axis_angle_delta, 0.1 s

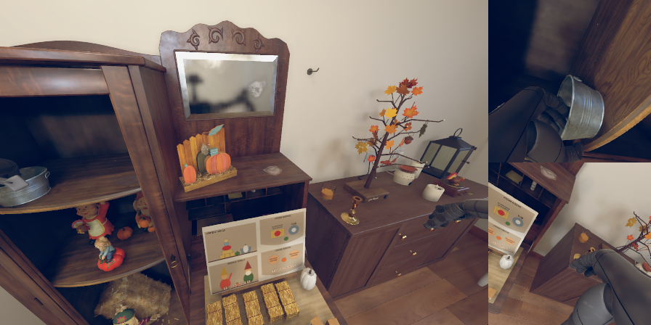R 312 -396 487, 0 0 -100, 99 14 0, 96, tips 15 -12 123, 21 106 124, 4 106 125, -13 107 122, -28 104 102. L 369 645 519, 6 56 -83, -93 -28 -25, 28, tips 15 -25 124, 21 -68 125, 4 -69 125, -12 -69 121, -27 -71 109. Base. Camera 81 7 768, 89 6 -44, 7 -100 0

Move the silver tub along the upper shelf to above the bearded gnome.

right position: 0.0 0.0 0.0
left position: 0.0 0.0 0.0; gripper: 2.7; thumb: 0.0 -0.1 0.0; index: 0.0 0.1 0.0; middle: 0.0 0.1 0.0; ring: 0.0 0.1 0.0; little: 0.0 0.2 0.0
base: 0.0 0.0 0.0
